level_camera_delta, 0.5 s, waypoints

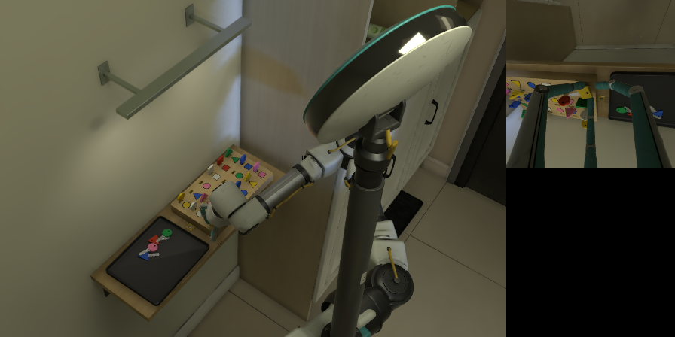R -72 1457 1072, -14 92 37, -93 0 -36, 27, tips 0 -19 200, 15 9 199, -20 12 200. Base. Camera 1514, 2 74 67, 100 -3 0

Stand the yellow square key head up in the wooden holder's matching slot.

R492447583485589587485t500502500i500500500m504498499 B500500500
